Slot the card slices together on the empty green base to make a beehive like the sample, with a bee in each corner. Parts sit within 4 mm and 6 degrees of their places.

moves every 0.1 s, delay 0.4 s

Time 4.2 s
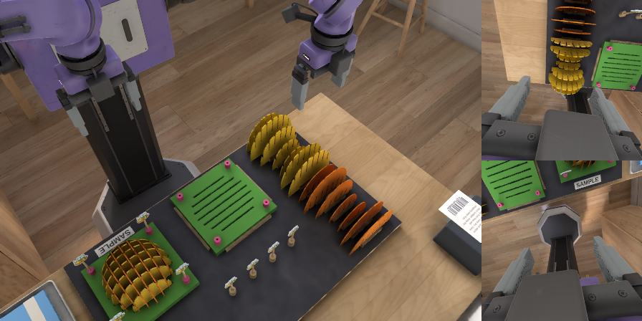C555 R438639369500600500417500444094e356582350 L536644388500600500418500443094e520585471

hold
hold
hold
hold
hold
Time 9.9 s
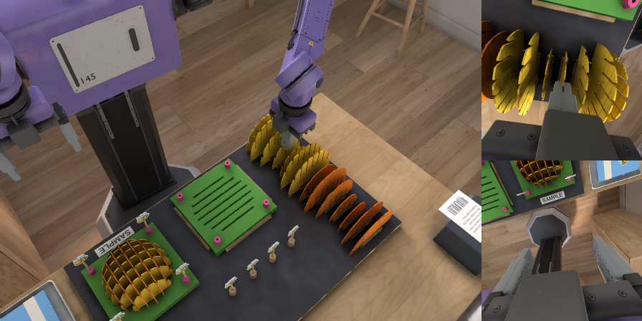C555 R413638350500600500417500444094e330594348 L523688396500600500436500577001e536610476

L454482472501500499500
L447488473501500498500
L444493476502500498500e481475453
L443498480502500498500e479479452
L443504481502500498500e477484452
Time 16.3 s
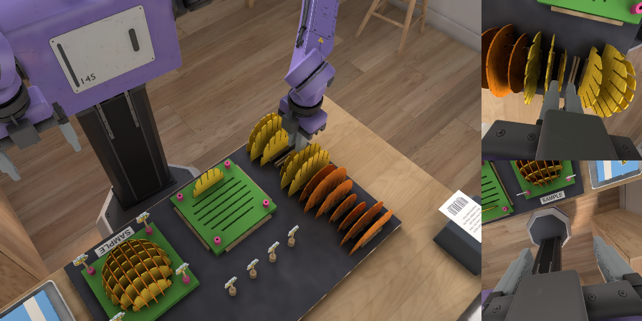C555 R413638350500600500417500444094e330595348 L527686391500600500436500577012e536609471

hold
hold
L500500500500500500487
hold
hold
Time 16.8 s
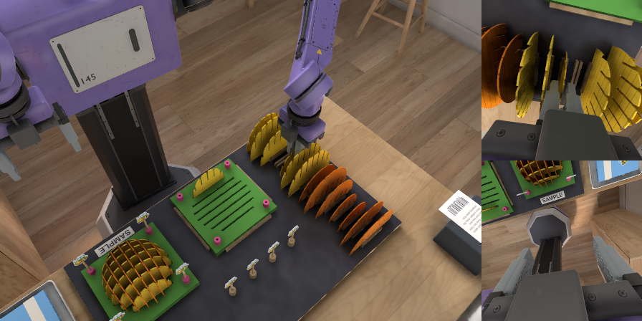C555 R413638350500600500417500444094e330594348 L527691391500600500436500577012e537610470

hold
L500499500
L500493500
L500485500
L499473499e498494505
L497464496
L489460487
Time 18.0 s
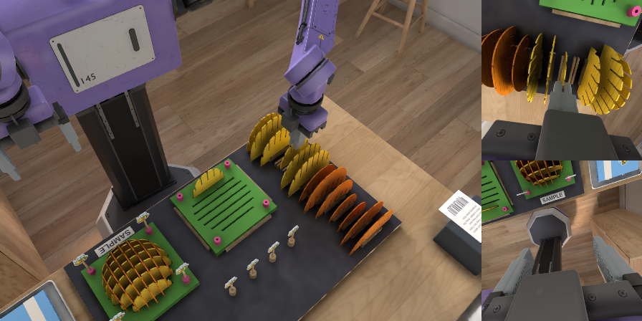C555 R413638350500600500417500444094e330594348 L525678389500600500436500577001e535604469

L457506456502500498500e476492442
L458509457501500498500e474497444
L461513459501500498500e474502448
L466516463e476507455
L476518472
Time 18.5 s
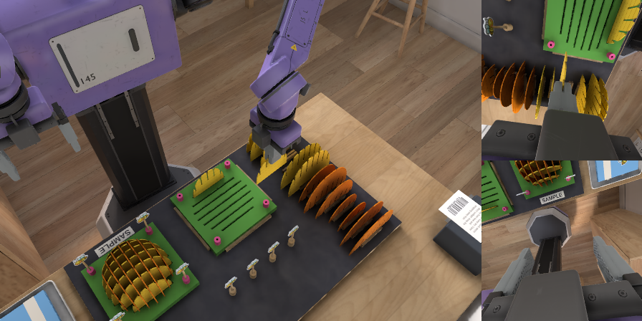C555 R413638350500600500417500444094e330594348 L508673371503600503436500577001e527596445

L485520481
L494518491
L498515496
L501509499
hold
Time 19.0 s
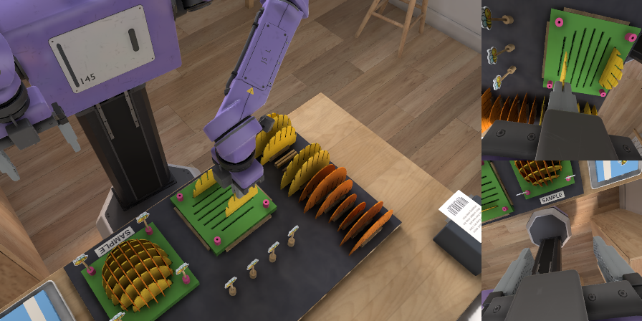C555 R412638350500600500417500444094e329594348 L493680355505600505436499577001e517599427

hold
hold
hold
L500503501
L500506500500500499500
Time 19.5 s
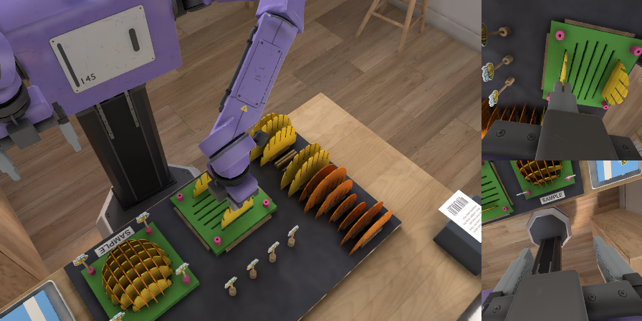C555 R413638350500600500417500444094e329594348 L493684353505600504436500577001e517600425

L500508500
L500508500
L500506500
L499505500499500501500
L500504500498500503500
L501504501497500504500
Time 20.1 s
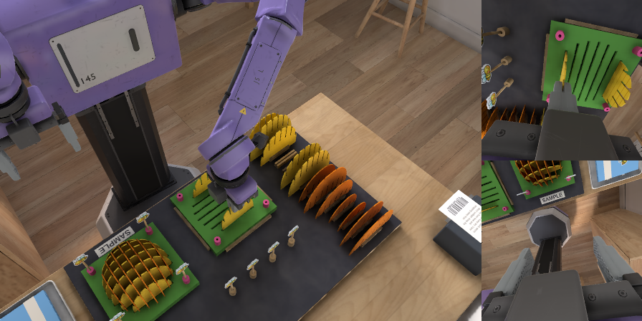C555 R413638350500600500417500444094e329594348 L493687353506600504436500577001e516601424

L502505502497500504500
L502506502498500503500
L501505501499500502500
hold
hold
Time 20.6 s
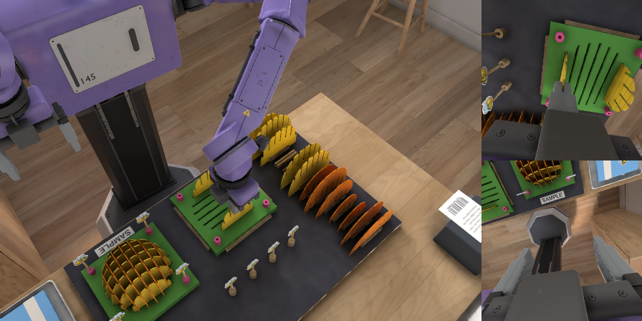C555 R413638350500600500417500444094e329594348 L493689353502600502436500577001e518602425

L500501501500500500510
L500501500500500500507
hold
hold
hold
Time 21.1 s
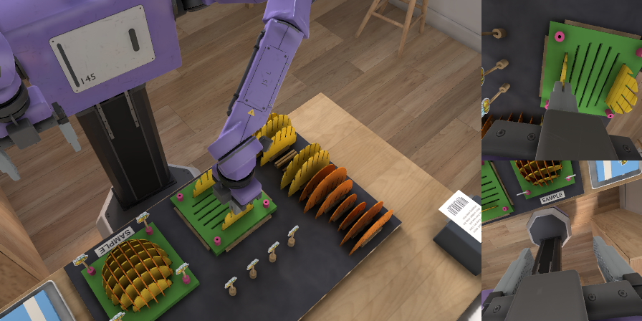C555 R413638350500600500417500444094e329594348 L493690354500600500436500577011e520603427

hold
L500499501
L501494501
L502488502e503497506
L509481508e507494514
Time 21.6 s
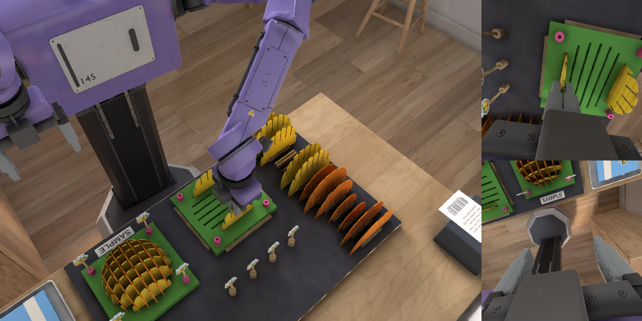C555 R413638350500600500417500444094e329594348 L493690354500600500436500577006e520604427

L517477517e512491524
L523475530e517488537
L525477543500500500506
L522481553
L518485558
L513489560
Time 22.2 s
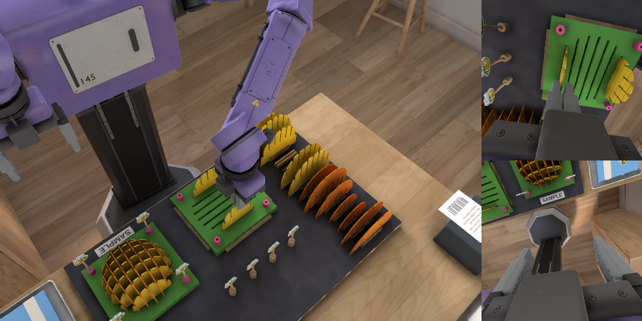C555 R413638350500600500417500444094e329595348 L496685356500600500436500577006e522602431

L510492561e515506562
L509496562
L509499562
L508501559
L506502553
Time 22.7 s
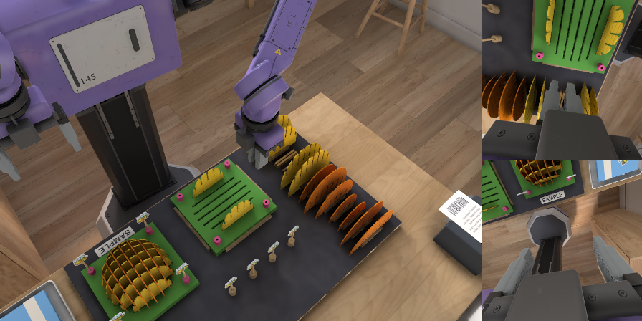C555 R413638350500600500417500444094e329595348 L505676381500600499436501577012e531598460

L505503541
L505505530
L504507517
L502508508
L501506502
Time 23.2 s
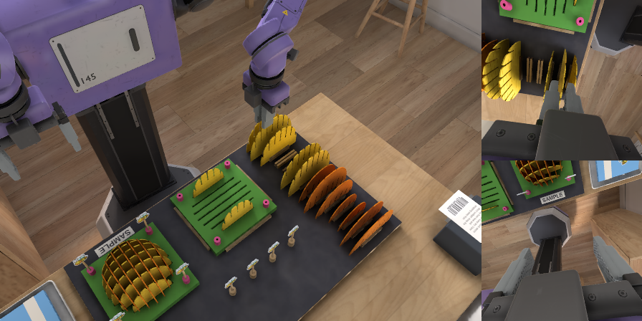C555 R413638350500600500417500444094e329595348 L509676406500600499436501577012e534609487

hold
L500501500
hold
hold
L501508500
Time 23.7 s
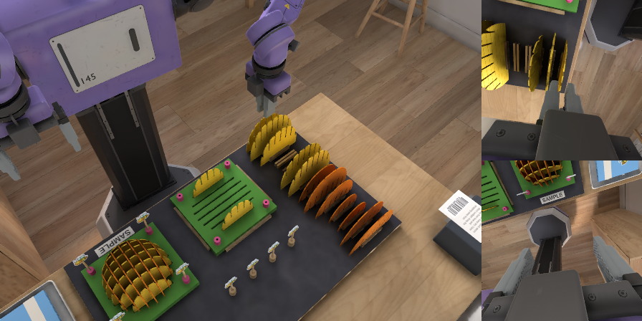C555 R413638350500600500417500444094e329594348 L510678412500600500436500577012e534613492

L501515500
L501520501
L500518501
L500513500
L500508500
hold
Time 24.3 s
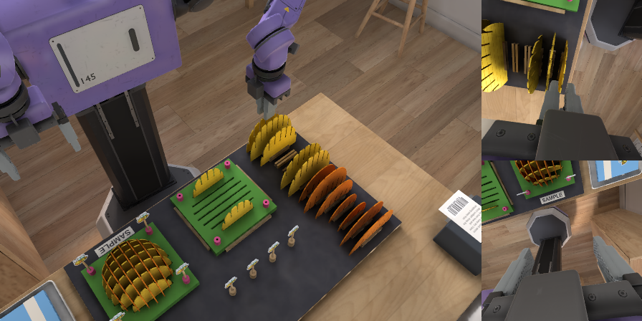C555 R413638350500600500417500444094e329594348 L510681412500600500436500577012e534614491

hold
hold
L500500500500500501487
hold
hold
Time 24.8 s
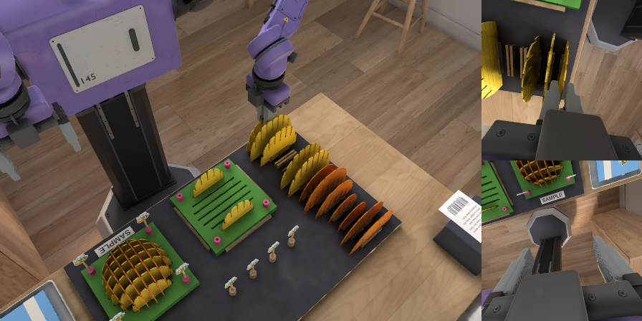C555 R413638350500600500417500444094e329594348 L510686412500600500436500577012e535615491

hold
L499499500
L499493500e500502502
L499483500e499500503
L499468499e498496504
L497455497e496485501
L488447489
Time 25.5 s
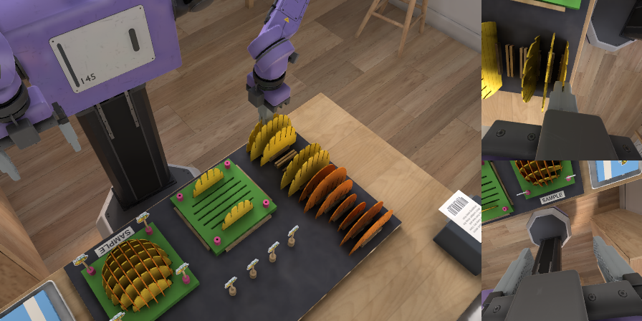C555 R413638350500600500417500444094e329594348 L510686412500600500436500577001e535615491

L478447481
L469454470501500499500
L465463461
L464477453501500499500e481454441
L465490448501500499500e480465435
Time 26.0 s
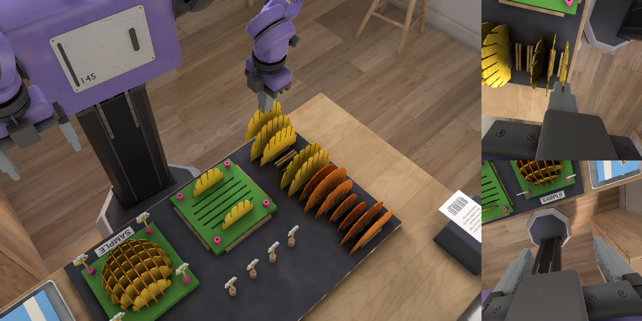C555 R413638350500600500417500444094e329594348 L509672411499600500436500577001e533611491

L467508447501500499500e481478431
L469521447501500498500e481488430
L470534452
L471540457500500499500
L474542468
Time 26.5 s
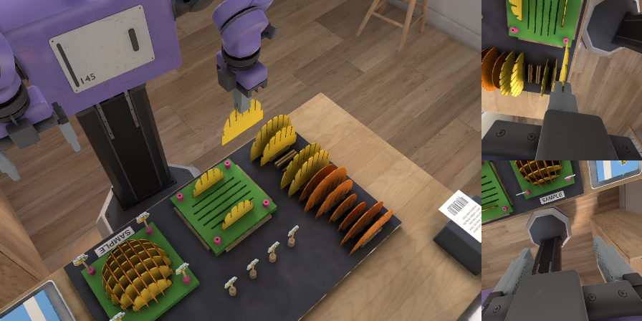C555 R413638350500600500417500444094e330594348 L493657392502600502436500577001e524587463

L479540478
L488532488
L495523495e500511486
L499513498e503508494
hold
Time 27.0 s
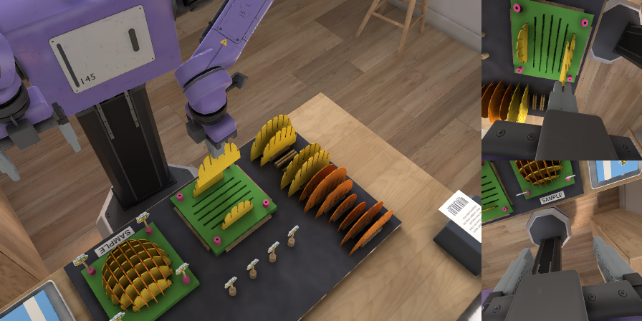C555 R413638350500600500417500444094e329594348 L480672373504600504436499577001e517588438

hold
hold
L501502501
L501505501
L501508501
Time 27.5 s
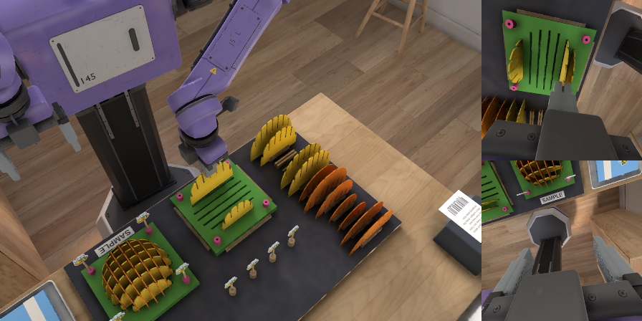C555 R413638350500600500417500444094e329594348 L478680371504600503436500577001e517591434

L501508500
L500507499
L499505499499500500500
L499504500498500501500
L501504501498500502500
L502505502498500503500
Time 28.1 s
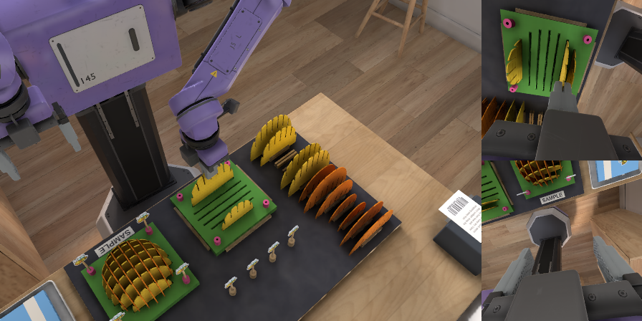C555 R413638350500600500417500444094e329594348 L478682371504600503436500577001e517592433

L502506502498500503500
L502505501
hold
hold
hold
